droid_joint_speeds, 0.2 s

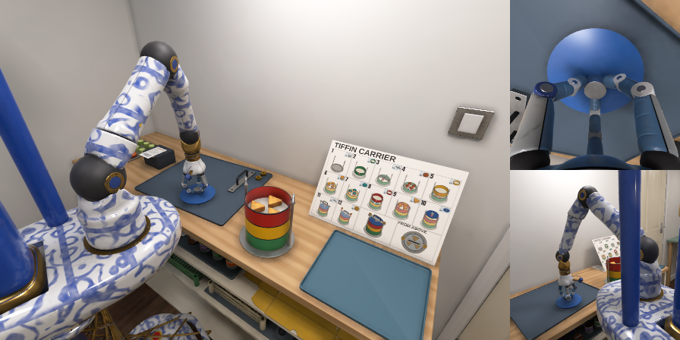R joints -25 43 13 114 -21 25 -56, 401 243 33, 0 0 -100, -33 94 0, 26, tips 0 -21 147, 19 11 146, -18 10 147. Torso joints 579. Base. Camera 23 -621 648, 54 68 -50, 78 -63 0

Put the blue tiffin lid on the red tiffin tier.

[0.21, -0.44, 0.18, 0.09, 0.16, 0.36, -0.08, 0.92, 0.000, 0.000, 0.000, 0.000, 0.000, 0.000, 0.000, 0.000, 0.000, 0.000, 0.000, 0.000, 0.00]
